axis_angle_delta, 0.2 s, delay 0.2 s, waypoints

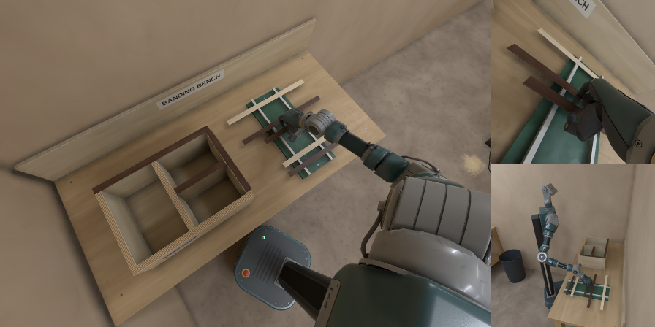R 301 -514 813, 0 1 -100, 90 -45 -1, 7, tips 17 31 106, 18 62 108, 7 44 66, -10 41 60, -21 41 54. Base. Camera 275 -32 1645, 12 -30 -95, -88 -48 4

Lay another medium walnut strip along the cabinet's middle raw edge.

position: 2.2 2.3 7.0; rotation: 0.00 0.00 1.00 6.6; gripper: 0.4; thumb: 0.0 0.2 -0.1; index: 0.1 -0.4 -0.2; middle: 0.0 0.0 0.0; ring: 0.0 0.0 0.0; little: 0.0 -0.1 0.0
base: 0.0 0.0 0.0
